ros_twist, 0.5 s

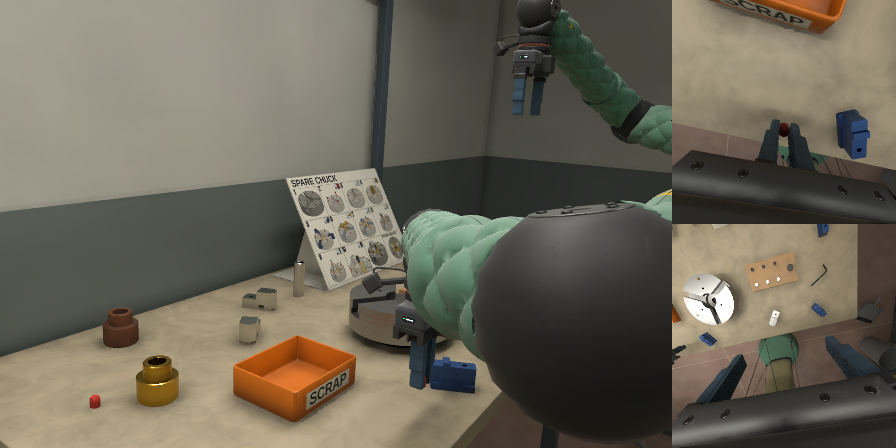R 605 -210 461, 0 0 -100, 0 -100 0, 110. L 538 350 65, 0 0 -100, 3 -100 0, 14. Base. Camera 208 1048 451, 57 -80 -21, -81 -59 5

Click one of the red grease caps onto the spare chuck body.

right_twist: {linear: {x: 0.001, y: 0.000, z: 0.000}, angular: {x: 0.00, y: 0.00, z: 0.00}}
right_gripper: {position: 0.110}
left_twist: {linear: {x: 0.115, y: -0.153, z: 0.064}, angular: {x: 0.00, y: 0.00, z: -0.02}}
left_gripper: {position: 0.000}
cmd_vel: {linear: {x: 0.000, y: 0.000}, angular: {z: -0.002}}
